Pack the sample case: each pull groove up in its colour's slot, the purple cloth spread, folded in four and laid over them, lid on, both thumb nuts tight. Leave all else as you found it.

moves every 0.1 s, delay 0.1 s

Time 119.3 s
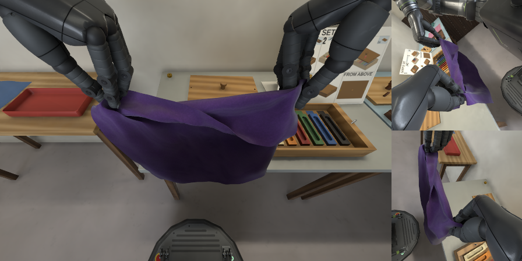C553 R535532289499597477429516568000t515538626i522550625m504547626r487547622l472549609e619521271 L472532288502600500400502499000t515462626i521447626m504451627r487453622l473451610e386528275 E500543

hold
hold
hold
hold
hold
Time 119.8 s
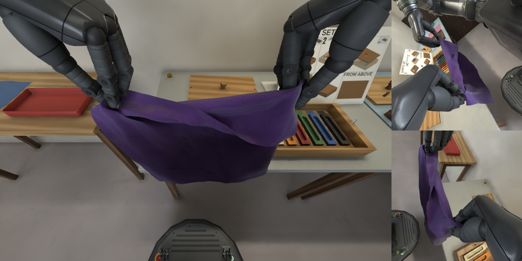C553 R535532289499597477429516568000t515538626i522550625m504547626r487547622l472549609e619521271 L472532288502600500400502499000t515462626i521447626m504451627r487453622l473451610e386528275 E500543

hold
hold
hold
hold
hold
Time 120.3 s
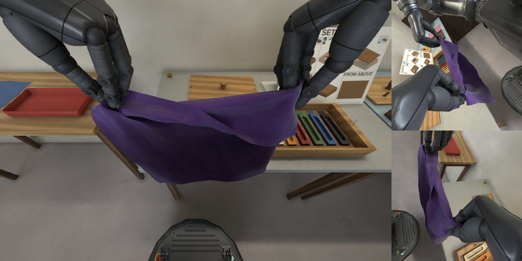C553 R535532289499597477429516568000t515538626i522550625m504547626r487547622l472549609e619521271 L472532288502600500400502499000t515461626i521447626m504451627r487453622l473451610e386528275 E500543

hold
hold
hold
hold
hold
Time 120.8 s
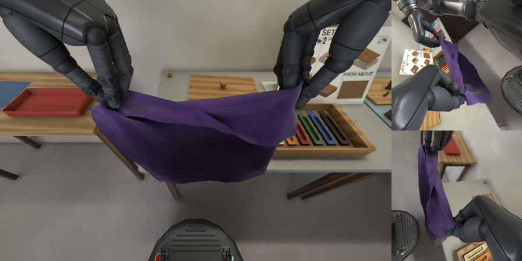C553 R535532289499597477429516568000t515538626i522550625m504547626r487547622l472549609e619521271 L472532288502600500400502499000t515461626i521447626m504451627r487453622l473451610e386528275 E500543

hold
R500499499500511497500
R501499499499522494500
R500499499500528493500
R500499499500528492500e490477495
